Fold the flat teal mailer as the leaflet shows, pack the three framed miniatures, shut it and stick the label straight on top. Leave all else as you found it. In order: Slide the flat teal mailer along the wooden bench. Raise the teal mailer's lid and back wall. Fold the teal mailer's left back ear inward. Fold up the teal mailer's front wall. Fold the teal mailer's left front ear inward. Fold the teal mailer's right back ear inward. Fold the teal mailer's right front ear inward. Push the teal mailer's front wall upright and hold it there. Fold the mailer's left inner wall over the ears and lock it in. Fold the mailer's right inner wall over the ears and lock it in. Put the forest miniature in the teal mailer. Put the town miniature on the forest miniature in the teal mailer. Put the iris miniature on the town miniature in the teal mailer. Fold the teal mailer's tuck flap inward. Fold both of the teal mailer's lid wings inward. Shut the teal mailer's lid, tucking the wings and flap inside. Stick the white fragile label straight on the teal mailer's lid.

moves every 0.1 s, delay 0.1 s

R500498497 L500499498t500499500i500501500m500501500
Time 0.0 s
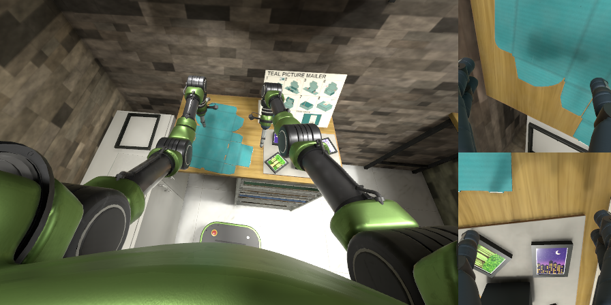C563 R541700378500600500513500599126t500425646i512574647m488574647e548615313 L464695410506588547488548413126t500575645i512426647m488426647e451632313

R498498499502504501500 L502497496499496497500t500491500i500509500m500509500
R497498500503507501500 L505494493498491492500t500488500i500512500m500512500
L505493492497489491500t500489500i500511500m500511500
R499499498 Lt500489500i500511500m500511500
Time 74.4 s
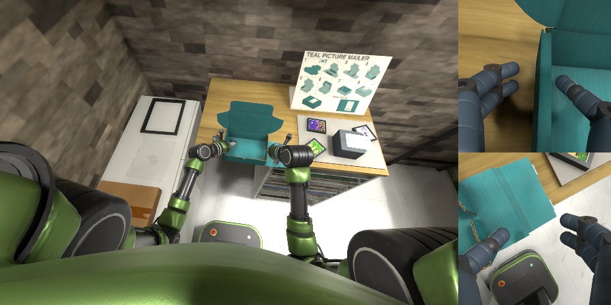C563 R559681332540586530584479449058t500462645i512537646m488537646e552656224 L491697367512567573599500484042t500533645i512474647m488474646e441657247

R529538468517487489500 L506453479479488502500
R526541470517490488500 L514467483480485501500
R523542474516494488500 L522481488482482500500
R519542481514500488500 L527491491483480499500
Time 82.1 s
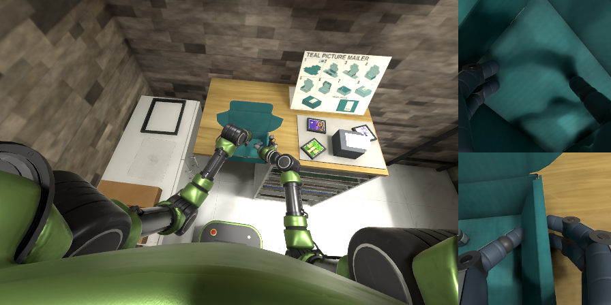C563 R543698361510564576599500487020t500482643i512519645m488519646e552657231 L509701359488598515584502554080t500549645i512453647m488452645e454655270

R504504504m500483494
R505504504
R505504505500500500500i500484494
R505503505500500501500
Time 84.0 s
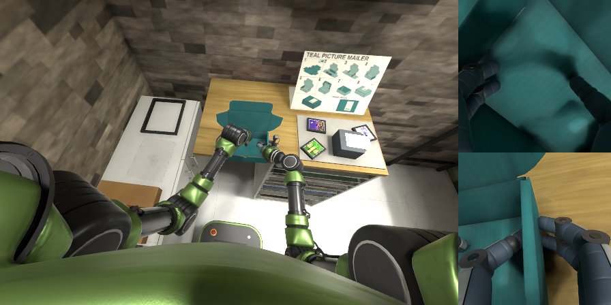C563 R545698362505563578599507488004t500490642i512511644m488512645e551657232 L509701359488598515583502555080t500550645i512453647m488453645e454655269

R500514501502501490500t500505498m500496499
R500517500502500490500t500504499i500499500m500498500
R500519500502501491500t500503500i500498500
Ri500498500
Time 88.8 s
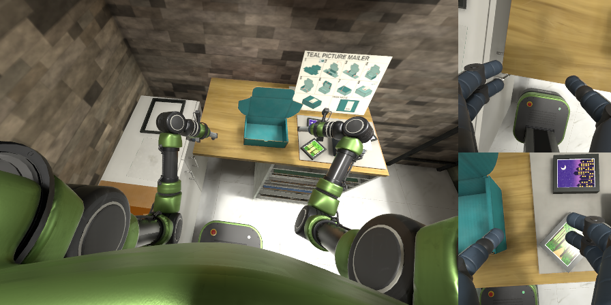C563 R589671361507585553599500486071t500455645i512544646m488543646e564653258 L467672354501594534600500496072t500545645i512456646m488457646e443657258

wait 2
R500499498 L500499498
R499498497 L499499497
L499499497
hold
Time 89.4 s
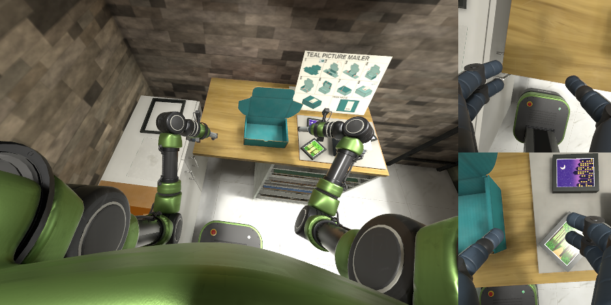C563 R589670361507585553599500486071t500455645i512544646m488543646e564653258 L467672354501594534600500496072t500545645i512456646m488457646e443657258

hold
hold
R503501497496507502500t500495500i500505500m500505500
R506503495493514504500t500487500i500513500m500513500
R509504494491519505500t500485500i500515500m500515500
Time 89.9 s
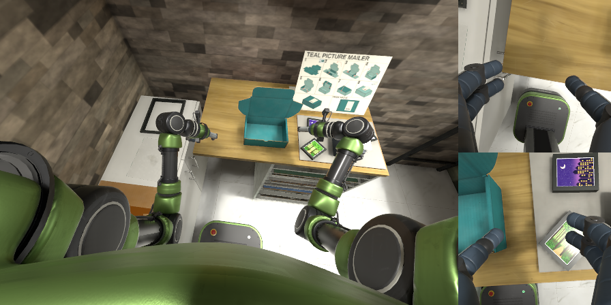C563 R590670361507585552599501485073t500454645i512545646m488544646e564653258 L467672354501594534600500496072t500545645i512456646m488457646e443657258

R510504493490520505500
R511504493490521505500t500495500i500505500
R511504493490521506500
R510504494490521506500
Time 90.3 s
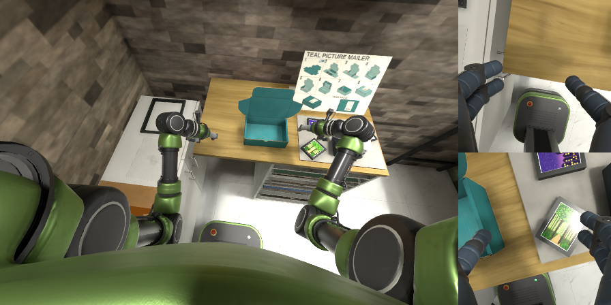C563 R593672359512591540593503464102t500440645i512559647m488558647e564653259 L467672354501594534600500496072t500545645i512456646m488457646e443657258

R510504494490521506500
R510504494490521506500
R511504494490521506500
R511504493490521506500
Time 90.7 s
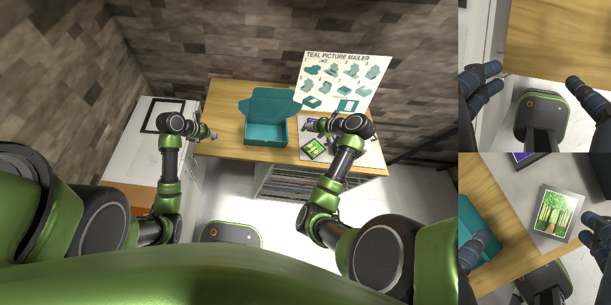C563 R597674356513596524580504439103t500439645i512559647m488559646e565652261 L467672354501594534600500496072t500545645i512456646m488457646e443657258

R511505493490521506500
R510509494490519505500
R509514495491517504500
R507526496494512503500
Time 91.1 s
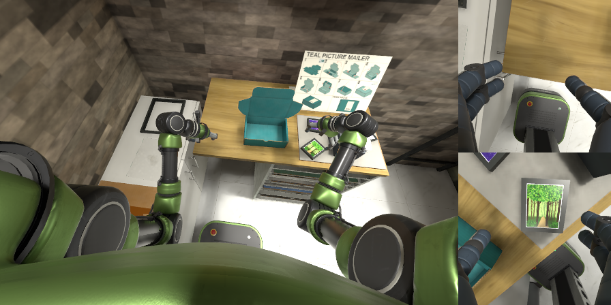C563 R601677354511599510563501423103t500439645i512559647m488559646e567651264 L467672354501594534600500496072t500545645i512456646m488457646e443657258

R504537496496508502500
R501546497
R500547498
R499540499
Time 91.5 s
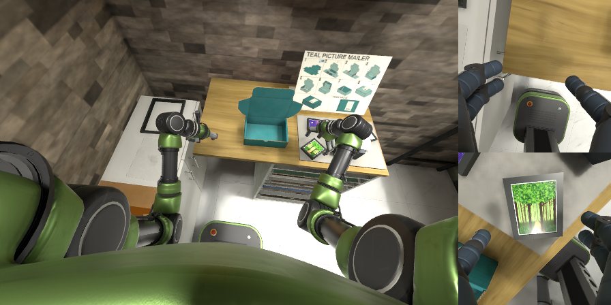C563 R602687353509600504556499417103t500439645i512559647m488559646e566652262 L467672354501594534600500496072t500545645i512456646m488457646e443657257

R499531499
R499519499
hold
hold
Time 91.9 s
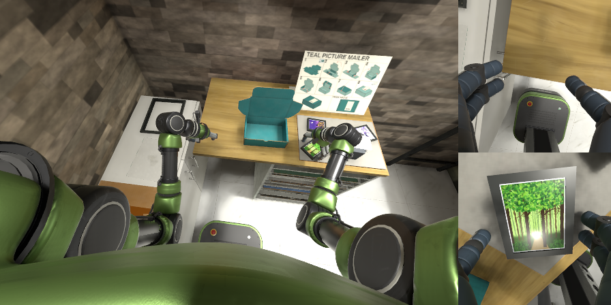C563 R602698353509600504556498417103t500439645i512559647m488559646e565653261 L467672354501594534600500496072t500545645i512456646m488457646e443657257

Rt500505500i500496500m500495500
R500499499t500513500i500488500m500488500
Rt500513500i500488500m500488500
Rt500512500i500488500m500487500
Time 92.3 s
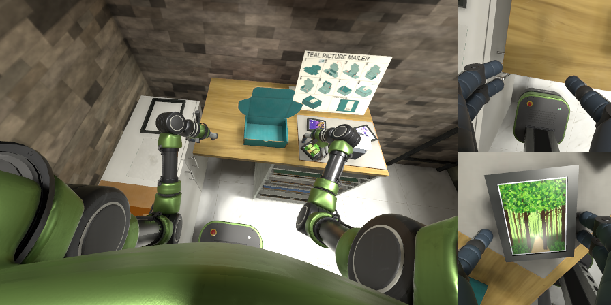C563 R602699353509599504556499417093t500444645i512555647m488555646e565653261 L467672354501594534600500496072t500545645i512456646m488457646e443657258

Rt500501500i500499500m500499500
Rt500505500i500497500m500496500
Rt500511500i500493500m500492500
Rt500515499i500490500m500489500
R500497499i500489500
R500484499t500515499i500487500m500487500
R500469499
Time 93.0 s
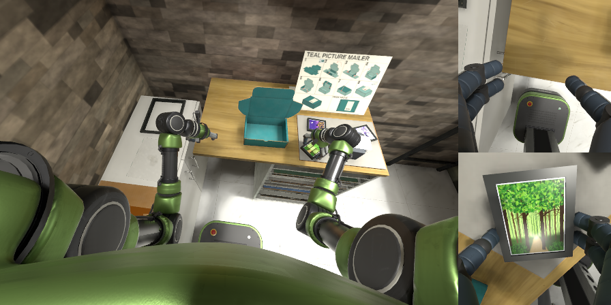C563 R602699353509599504556499417080t500452645i512550647m488550646e565653261 L467672354501594534600500496072t500545645i512456646m488457646e443657258

R499456500
R499451499
R499450499
R499453499
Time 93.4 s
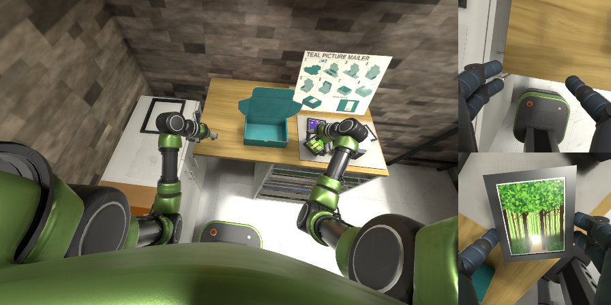C563 R602688353509599505556499417080t500452645i512549647m488549646e566652262 L467672354501594534600500496072t500545645i512456646m488457646e443657257

R500466499
hold
hold
hold
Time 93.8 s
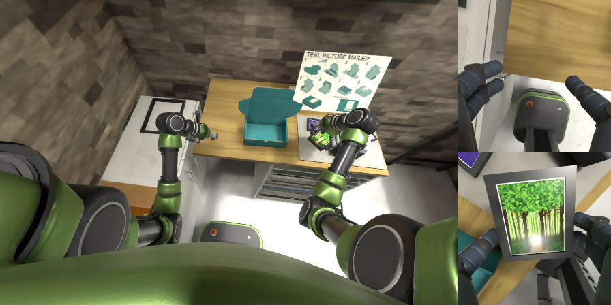C563 R602676353509599505556499417080t500452645i512549647m488549646e568651265 L467672354501594534600500496072t500545645i512456646m488457646e443657257

hold
R482497504502493499500
R465496509503485498500
R451495513504480498500
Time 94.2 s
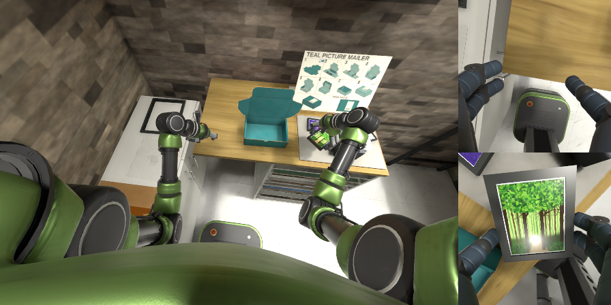C563 R600675354509599506559499419080t500452645i512549647m488549646e567651265 L467672354501594534600500496072t500545645i512456646m488457646e443657257

R447495515504478498500
R446495515505477498500
R446495515505477498500
R446495514505477498500
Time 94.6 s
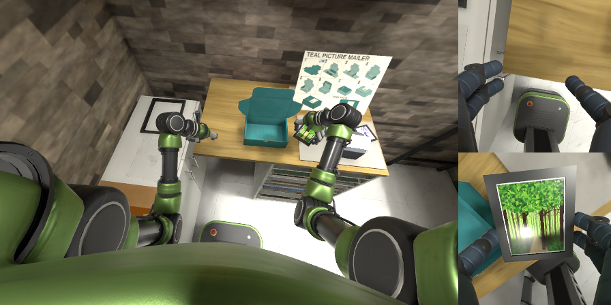C563 R581674360510599514579501439080t500452645i512549647m488549646e563651266 L467672353501594534600500496072t500545645i512456646m488457646e443657257

R447496513505477497500
R447496514505477498500
R447498514504477498500
R446500515504477498500
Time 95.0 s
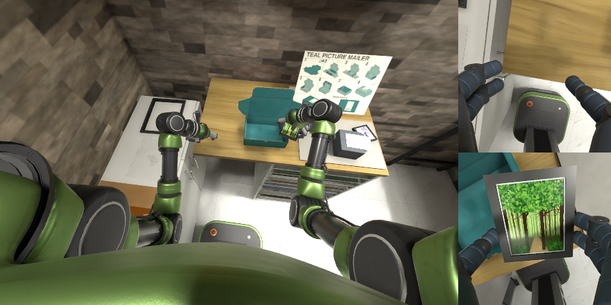C563 R566673365509598520591501458080t500452645i512549647m488549646e559651267 L467672354501594534600500496072t500545645i512456646m488457646e443657257

R447505517503478498500
R452517520501480499500
R459530522499483500500
R473542518495488500500
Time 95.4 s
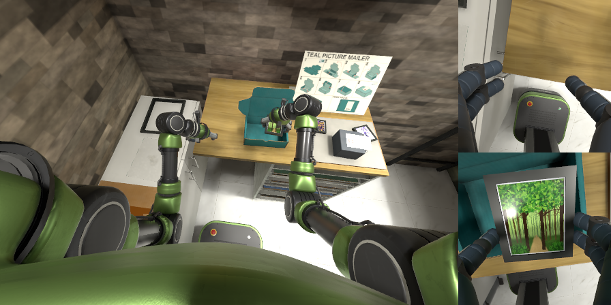C563 R548678372505597524599499484080t500452645i512549647m488549646e555649273 L467672354501594534600500496072t500545645i512456646m488457646e443657257

R486548511493494501500
R496549506491498501500
R500546502491499501500
R501536502493500501500
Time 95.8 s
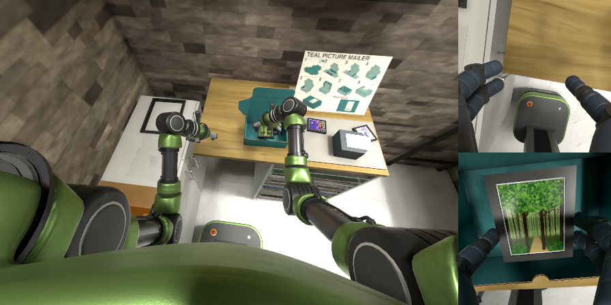C563 R544692375503599516599499489080t500452645i512549647m488549646e554647277 L467672353501594534600500496072t500545645i512456646m488457646e443657257

R501525500495500501500
R500513500
R500505499
hold
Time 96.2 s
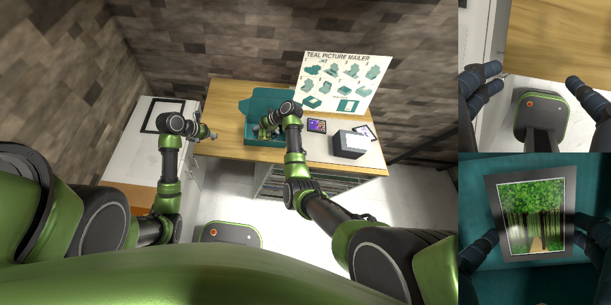C563 R544700376502599511599499489080t500452645i512549647m488549646e555645281 L467672353501594534600500496072t500545645i512456646m488457646e443657257

hold
Rt500511500i500490500m500490500
Rt500504500i500497500m500497500
Rt500499500i500501500m500501500 L500499499
Rt500498500i500502500m500502500
R500499499t500497500i500503500m500503500
Rt500496500i500504500m500504500
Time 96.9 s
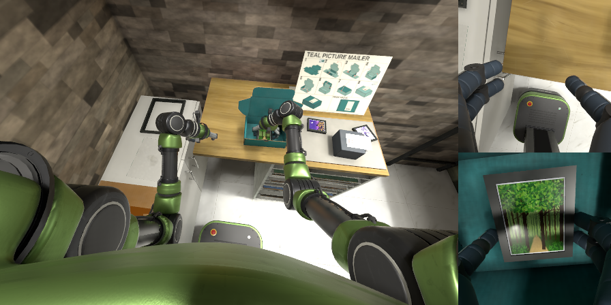C563 R544700376502599511599499489084t500450645i512551647m488551646e555645281 L467672353501594534600500496072t500545645i512456646m488457646e443657257

Rt500492500i500507500m500506500
Ri500504500m500504500
hold
Rt500499500
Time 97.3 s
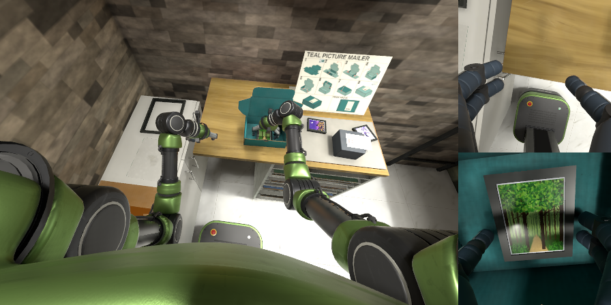C563 R544700376502599511599499489097t500442645i512557647m488556646e555645281 L467672353501594534600500496072t500545645i512456646m488457646e443657257

R500497499
R500482498503500499500
R500465496507500499500
R499452494511500499500
R500447494512500499500t500497500i500504500m500504500
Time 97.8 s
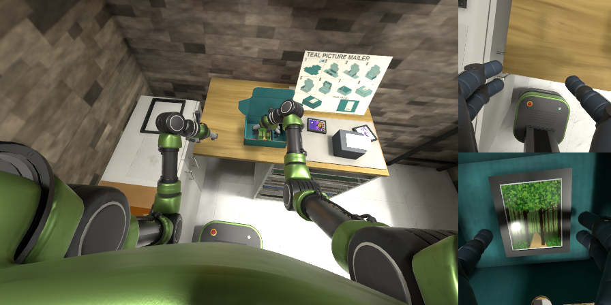C563 R544694375503599515599499489097t500442645i512557647m488556646e554647278 L467672353501594534600500496072t500545645i512456646m488457646e443657257

R502445493511501499500t500490500i500510500m500510500
R504443496509503499500
R508442501506505498500m500506500
R510442509503507498500
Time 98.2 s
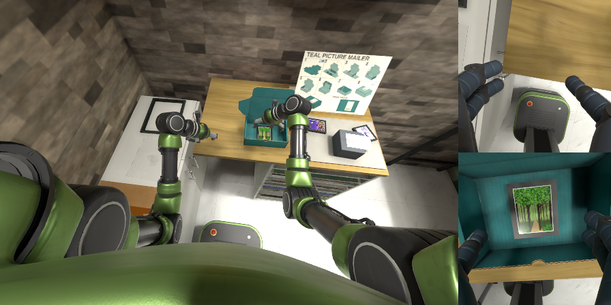C563 R545676374504596527599499487115t500433645i512565647m488565646e554648275 L467672354501594534600500496072t500545645i512456646m488457646e443657258

R512445520500508499500
R512451526498508499500
R509466522
R505481512
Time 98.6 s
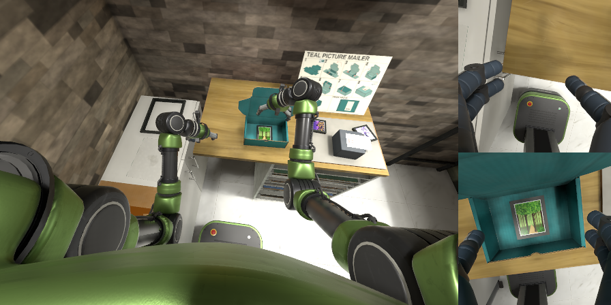C563 R549659381508596527598498479117t500432645i512566647m488567646e556642286 L467672354501594534600500496072t500545645i512456646m488457646e443657257

hold
hold
hold
hold
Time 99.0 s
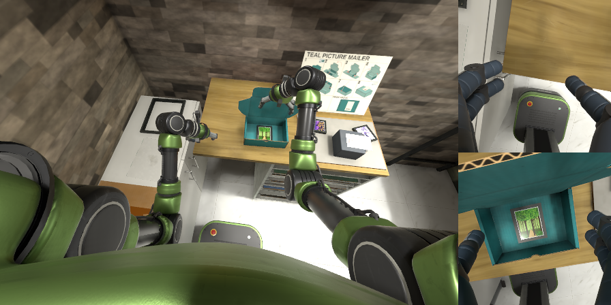C563 R549656382509596526597497478117t500432645i512566647m488567646e556641287 L467672353501594534600500496072t500545645i512456646m488457646e443657257

B500497500
B499489500
B497477500
B496464500
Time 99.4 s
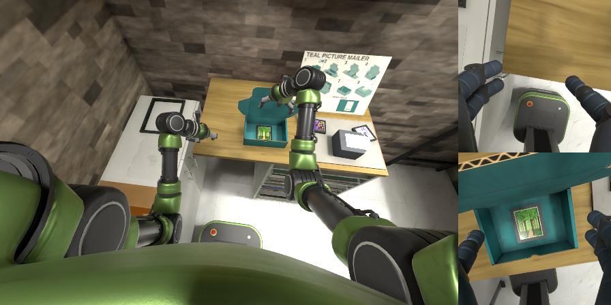C563 R550656382509596526597497478117t500432645i512566647m488567646e559641286 L468672353502594534600500496072t500545645i512456646m488457646e446657256

B495453499
B494445499
B493440499
B493437500
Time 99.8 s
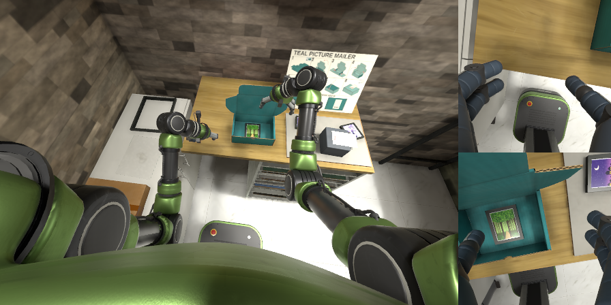C563 R550656382509596526597497478117t500432645i512566647m488567646e557641287 L468672353501594534600500496072t500545645i512456646m488457646e444657257

B493436500
B493439500
B494443500
B495450499
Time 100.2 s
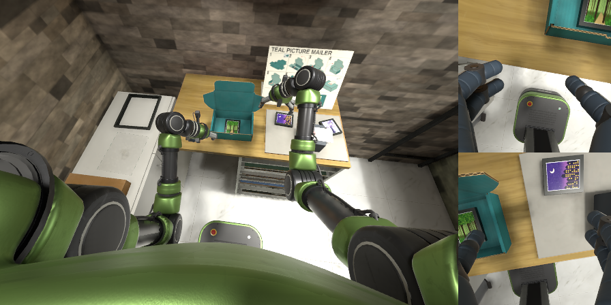C563 R549656383509596526597497478117t500432645i512566647m488567646e555641287 L467672353501594534600500496072t500545645i512456646m488457646e442657257

B495459499
B496470500
B498482500
hold
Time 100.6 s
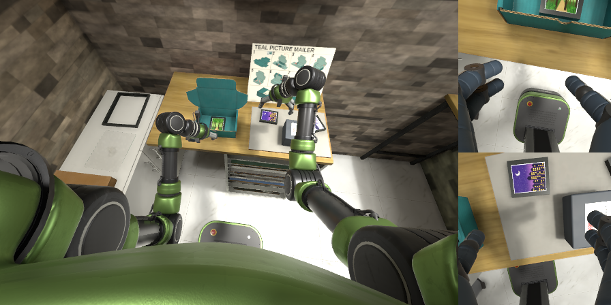C563 R548656383508596526598498478117t500432645i512566647m488567646e554641288 L466671354501594534600501496072t500545645i512456646m488457646e441657258

hold
hold
hold
hold
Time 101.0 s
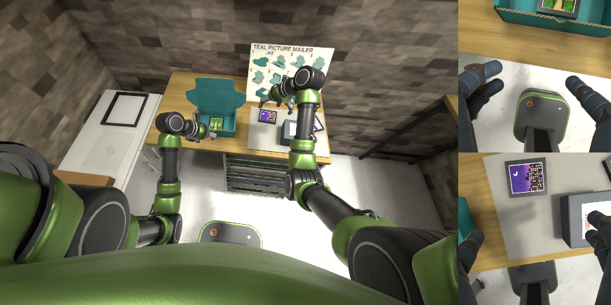C563 R550656383509596526597497478117t500432645i512566647m488567646e557641287 L467672353501594534600500496072t500545645i512456646m488457646e444657257

hold
hold
hold
hold
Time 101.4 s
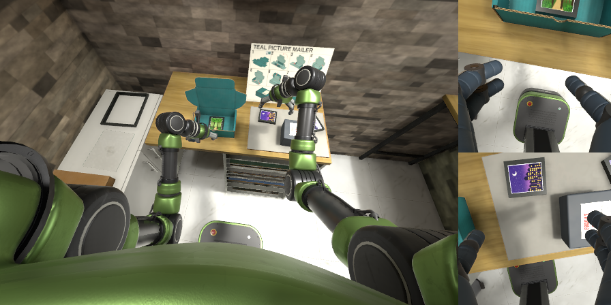C563 R549656383509596526597497478117t500432645i512566647m488567646e555641288 L467672353501594534600500496072t500545645i512456646m488457646e442657257

R500510513
R501521527
R503530537
R503532539
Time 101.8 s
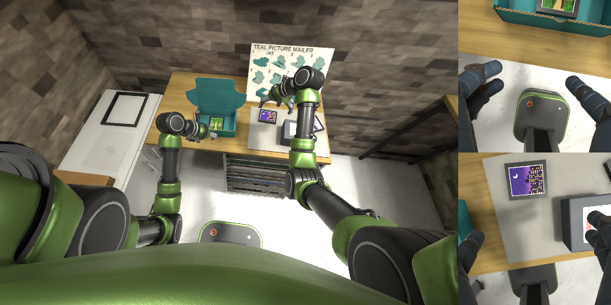C563 R550658386509596526597497478117t500432645i512566647m488567646e556640289 L467672353501594534600500496072t500545645i512456646m488457646e443657257

R502531538
R502529536
R501527533
R501524529
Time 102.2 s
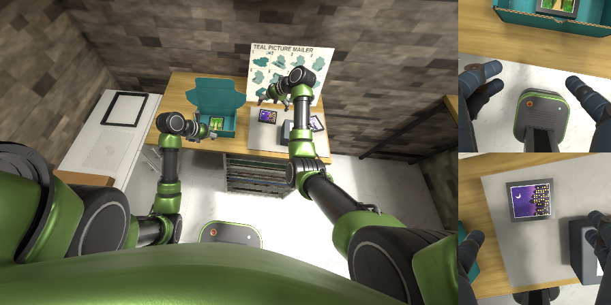C563 R551670400509596525597497478117t500432645i512566647m488567646e557633298 L467672353501594534600500496072t500545645i512456646m488457646e443657257

R501517520
hold
hold
R500500499
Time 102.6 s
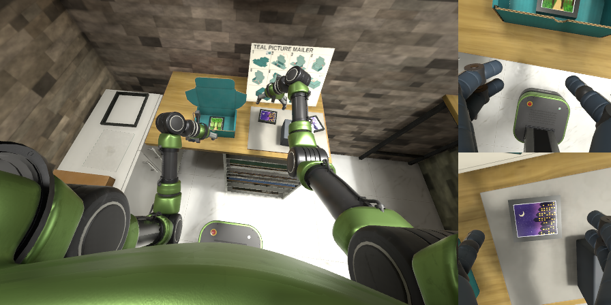C563 R551676407509596526597497478117t500432645i512566647m488567646e557629302 L467672353501594534600500496072t500545645i512456646m488457646e443657257

hold
hold
R500518499t500501500
R501537499
